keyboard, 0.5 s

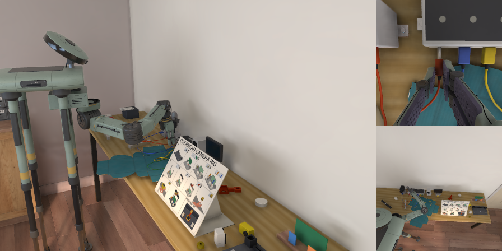R -112 750 1976, 16 98 9, 46 0 -89, 13. Base. Camera 796, 0 31 95, 100 0 0

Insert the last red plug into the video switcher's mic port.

> d6 w3 x13
